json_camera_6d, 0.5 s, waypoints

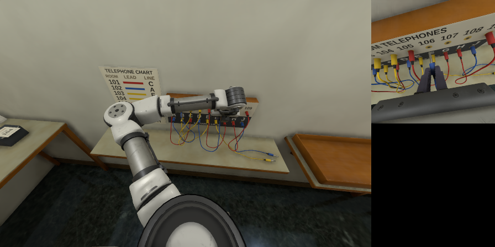R 172 -31 624, 5 22 97, 100 6 -7, 13. Base. Camera 689, 0 -70 -71
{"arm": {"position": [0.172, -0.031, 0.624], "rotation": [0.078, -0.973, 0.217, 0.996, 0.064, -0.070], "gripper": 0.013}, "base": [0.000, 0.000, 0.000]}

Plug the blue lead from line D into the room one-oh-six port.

{"arm": {"position": [0.174, -0.042, 0.636], "rotation": [0.090, -0.969, 0.229, 0.994, 0.073, -0.080], "gripper": 0.000}, "base": [0.000, 0.000, 0.000]}
